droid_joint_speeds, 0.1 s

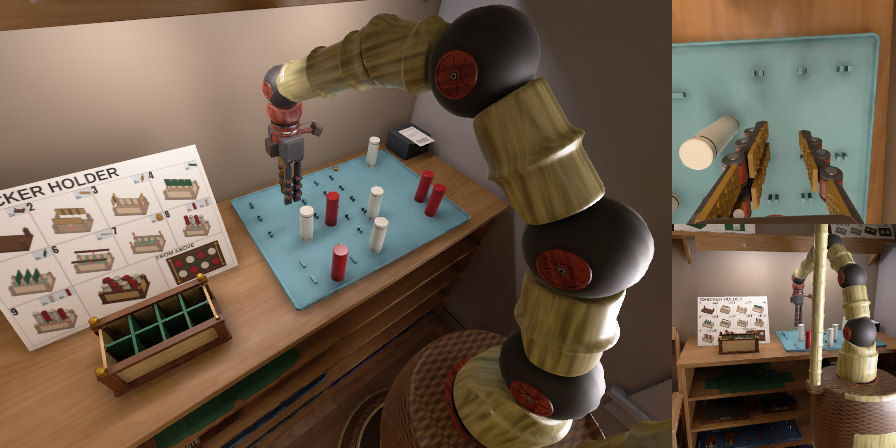R joints -12 21 23 74 1 62 -82, 666 144 906, 0 1 -100, 100 7 0, 34. Torso joints 70. Base. Camera 58 383 1458, 58 -38 -72, -49 -87 7

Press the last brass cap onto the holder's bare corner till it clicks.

[0.39, 0.32, -0.09, -0.31, 0.00, 0.09, -0.39, 0.74, 0.000, 0.000, 0.000, 0.00]
